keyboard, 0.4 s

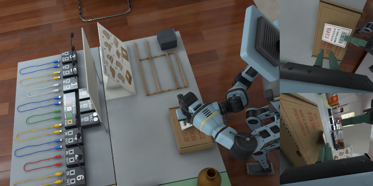R 168 1515 828, -95 27 -15, -27 -96 -4, 0. L 103 1453 762, 1 100 0, 99 -1 17, 18. Base. Camera 2407, -8 83 55, 99 10 0

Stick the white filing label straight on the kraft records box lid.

R> d3 f23 w1 L> a7 f70 w47
